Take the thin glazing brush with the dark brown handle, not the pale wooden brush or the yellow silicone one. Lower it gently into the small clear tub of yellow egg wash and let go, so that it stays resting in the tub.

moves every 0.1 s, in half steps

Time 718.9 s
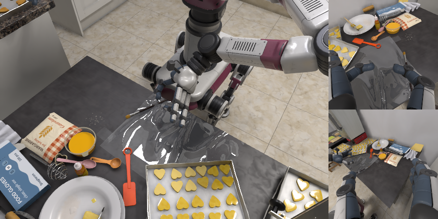C554 R412609445513545412401512491126t500425645i523574647m500574647r477574647e422604571 L498661371433559455457519588038t500530629i523399631m500474631r477399631e597592357

L467540557505494493500i500498498r500498498
L467540557502494493500
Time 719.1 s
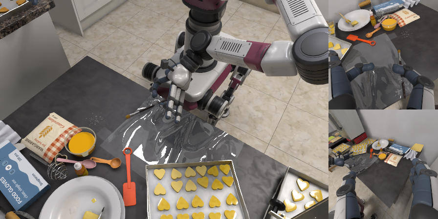C554 R412609445513545412401512491126t500425645i523574647m500574647r477574647e422604571 L495665377436562454456518588037t500528629i523399631m500473631r477399631e587596356

L470540557502494493500
L473536552503494495500
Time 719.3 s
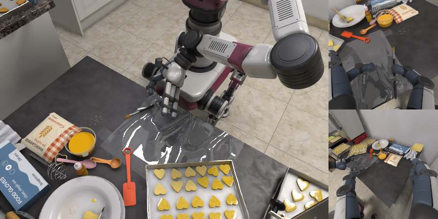C554 R412609445513545412401512491126t500425645i523574647m500574647r477574647e422604571 L491670385439564453454519586037t500528629i523399631m500473631r477399631e576601356

L477530544503494495500
L485518529i500497497
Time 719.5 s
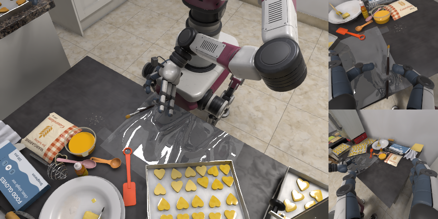C554 R412609445513545412401512491126t500425645i523574647m500574647r477574647e422604571 L489673389441565453452519586037t500528629i523399631m500473631r477399631e569605357

L495508512r500497497
hold
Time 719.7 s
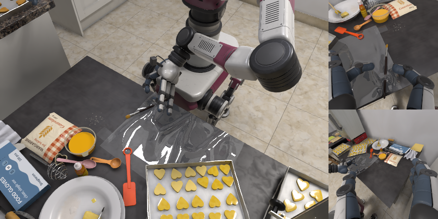C554 R412609445513545412401512491126t500425645i523574647m500574647r477574647e422604571 L488674390441565452452519586037t500528629i523399631m500473631r477399631e566606358

hold
L500504500i500498498m500501500r500498498
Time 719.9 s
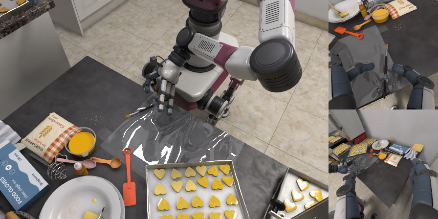C554 R412609445513545412401512491126t500425645i523574647m500574647r477574647e422604571 L488674390441565453452519586037t500528629i523399631m500473631r477399631e566606358

L500520500502500499500t500491500m500509500
L502538499502500496500t500499500m500502499
